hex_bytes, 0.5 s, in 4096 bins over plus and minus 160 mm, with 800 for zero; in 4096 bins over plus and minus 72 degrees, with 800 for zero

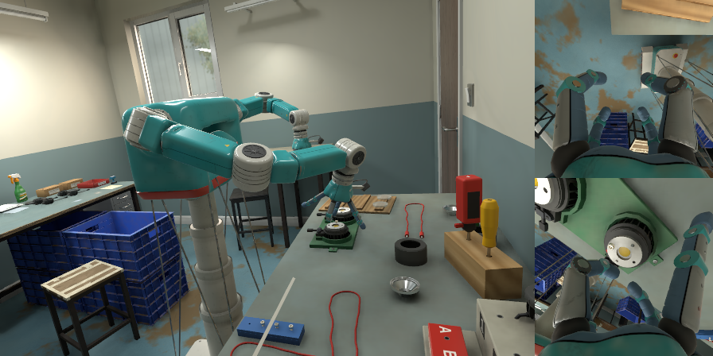R 148 368 947, -27 94 22, -47 7 -88, 20, tips 0 -17 111, 95 0 110, 0 17 111, -93 0 112. L 125 302 1459, -1 100 0, 41 1 -91, 64, tips 0 39 123, 39 0 123, 0 -38 123, -39 0 123. Base. Camera 453, -3 23 97, 99 13 0

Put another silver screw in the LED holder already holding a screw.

775EA77507EC8B7852D7B8008008008008008008008008008008008008008008008008008007DE800800800800800800800800800800800800800800800
